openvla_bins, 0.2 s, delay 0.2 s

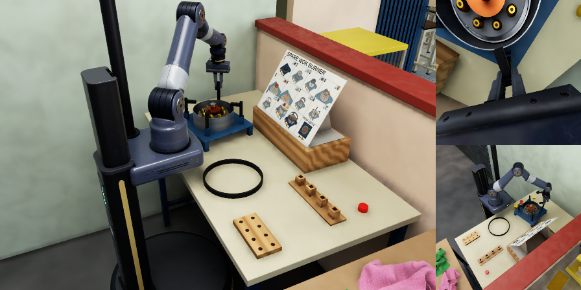R 3 -298 1947, 2 85 52, -98 -9 18, 14. Base. Camera 965, -2 -85 -53

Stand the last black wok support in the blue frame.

128 133 131 128 128 128 0 128 128 128
